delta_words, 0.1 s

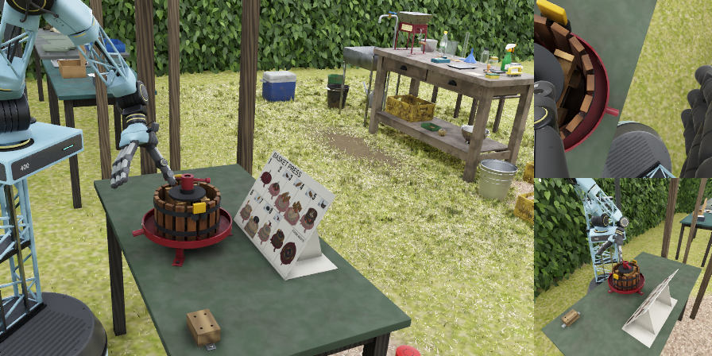R -337 653 1509, 25 79 -56, -73 -23 -65, 152, tips 0 -94 176, 30 91 178, 0 91 178, -30 91 178. Base. Camera 909, 2 38 92, 100 -6 0

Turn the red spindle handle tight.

R left 2 away 6 tipaway 0t500502500i500500500m500500500r500500500 B500500500
